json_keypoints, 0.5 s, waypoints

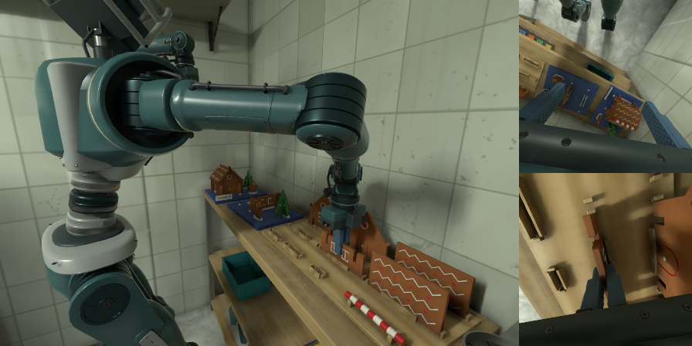R 440 -414 53, 0 -1 -100, 95 -30 0, 7. L 308 159 446, 0 0 -100, 0 100 0, 110. Base. Camera -101 -682 385, 66 72 -22, 74 -68 0
{"right": {"points": [440.1, -413.6, 172.5, 427.5, -410.4, 52.5, 453.1, -418.4, 52.6]}, "left": {"points": [308.3, 158.7, 566.4, 308.4, 223.7, 446.4, 308.3, 93.7, 446.5]}, "base": [0.0, 0.0, 0.000]}

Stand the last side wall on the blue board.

{"right": {"points": [452.6, -290.5, 309.3, 442.3, -292.6, 189.4, 461.9, -288.6, 189.3]}, "left": {"points": [308.0, 158.7, 566.4, 308.0, 223.7, 446.4, 308.0, 93.7, 446.5]}}
